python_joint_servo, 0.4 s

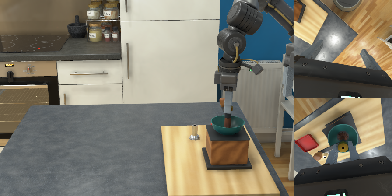R joints -28 138 36 129 -60 29 -158, 407 -342 1105, 0 0 -100, 62 78 0, 30. L joints 159 -5 -138 94 -26 65 -162, 457 26 1259, 0 0 -100, 0 100 0, 110. Torso joints 737. Camera 1205 770 1623, -40 -85 -34, -90 43 -2
right.servo_j([-0.497, 2.408, 0.630, 2.243, -1.043, 0.507, -2.761])
right.gripper.move(0.030)
left.servo_j([2.767, -0.089, -2.403, 1.638, -0.446, 1.127, -2.826])
left.gripper.move(0.110)
torso.move(0.737)

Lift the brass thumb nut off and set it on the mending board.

right.servo_j([-0.496, 2.410, 0.632, 2.245, -1.043, 0.508, -2.653])
right.gripper.move(0.037)
